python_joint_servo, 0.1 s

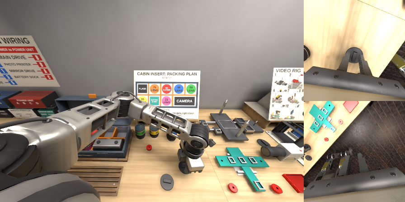R joints 84 80 -60 120 102 -111 42, 330 -351 272, 0 0 -100, 0 -100 0, 22. L joints 72 20 -97 103 70 -81 30, 368 27 22, 0 0 -100, -81 -58 0, 28. Torso joints 466. Base. Head 31 34. Camera 115 46 507, 70 43 -57, 52 -85 0
right.servo_j([1.468, 1.403, -1.049, 2.094, 1.774, -1.943, 0.729])
right.gripper.move(0.022)
left.servo_j([1.259, 0.357, -1.686, 1.790, 1.230, -1.422, 0.524])
left.gripper.move(0.028)
torso.move(0.466)
base.move(0.000, 0.000, 0.000)
head.move(0.548, 0.601)

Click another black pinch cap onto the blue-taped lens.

left.gripper.move(0.000)
head.move(0.546, 0.601)
